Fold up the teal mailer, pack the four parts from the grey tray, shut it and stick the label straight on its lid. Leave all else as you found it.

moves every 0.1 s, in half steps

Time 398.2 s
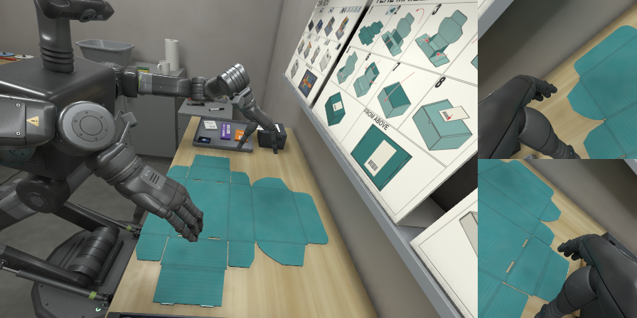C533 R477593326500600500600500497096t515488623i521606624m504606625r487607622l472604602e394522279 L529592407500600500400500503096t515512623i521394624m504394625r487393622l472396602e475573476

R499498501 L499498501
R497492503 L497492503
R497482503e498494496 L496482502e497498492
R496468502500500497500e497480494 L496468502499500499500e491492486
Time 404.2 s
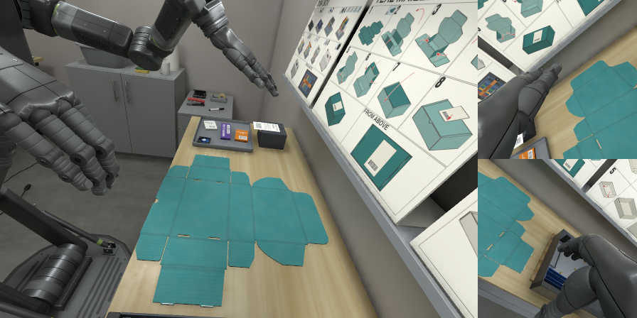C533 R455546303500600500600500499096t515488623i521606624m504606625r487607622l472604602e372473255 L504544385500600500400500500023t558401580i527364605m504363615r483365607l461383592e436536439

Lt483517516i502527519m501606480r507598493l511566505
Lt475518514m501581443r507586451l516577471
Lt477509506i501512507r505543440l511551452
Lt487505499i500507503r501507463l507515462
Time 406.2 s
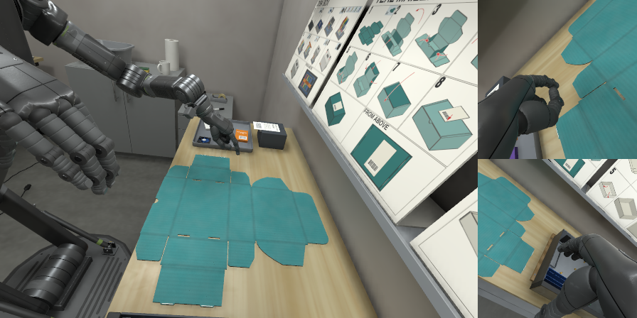C533 R455546303500600500600500499096t515488623i521606624m504606625r487607622l472604602e372473255 L499605420503600506400503501000t533422595i529390622m505459564r490463558l478463555e411570466

hold
hold
hold
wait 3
L497496503
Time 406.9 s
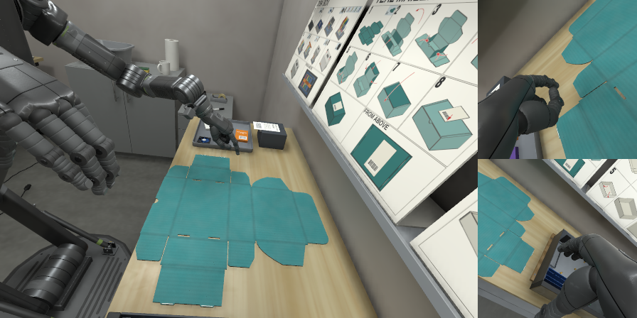C533 R455546303500600500600500499096t515488623i521606624m504606625r487607622l472604602e372473255 L498604420504600507400504501000t533422595i529390622m505459564r490463558l478463555e411570466

hold
hold
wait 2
Rt517509502i501507497m500503500r500501500
Rt548539497i502520490m500516497r499508497l499502499
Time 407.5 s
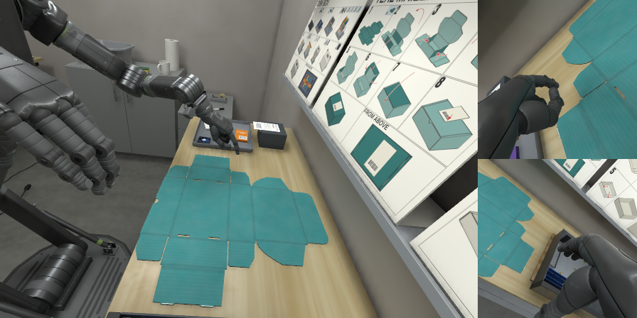C533 R455546303500600500600500499096t519489624i521607624m504607625r487607622l472604602e372473255 L498604420504600507400504501000t533422595i529390622m505459564r490463558l478463555e411570466

Rt559569479i504529482m500529491r498521491l496506496
Rt538588459i505531476m500537482r497526486l492512490
Rt499579455m501529481r496526482l491514487
Rt481549471m501515489r497516486l492513487
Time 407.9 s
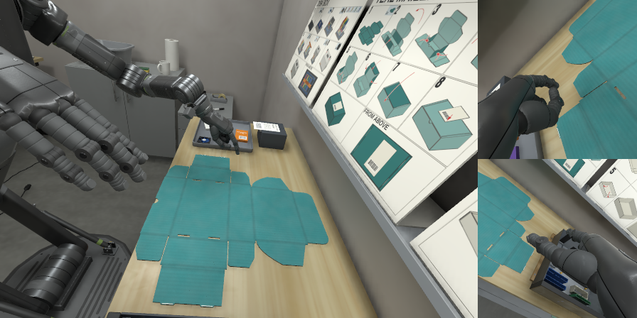C533 R455546303500600500600500499048t578580588i526640602m504646609r484634608l465614596e372473255 L498604420504600507400504501000t533422595i529390622m505459564r490463558l478463555e411570466

Rt483520489i501503496m500506494r498506495l496506494
Rt490505500i501499501m500493506r500499501l498503497
Rt492495508i502490510m500446523r501473517l500493506
Rt488487514i502483514m501402498r505420512l506455516
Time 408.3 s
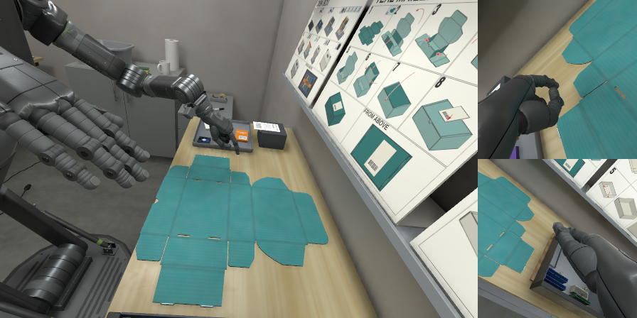C533 R455546303500600500600500499022t557599580i527637604m504636619r483634607l461618591e372473255 L498604420504600507400504501000t533422595i529390622m505459564r490463558l478463555e411570466

Rt481481515i502478515m501403455r507401472l514423494
Rt479484509i501481511m500445439r506430444l516430459
Rt485492503i500489505m500487461r503475449l516467449
Ri500495501l506497471
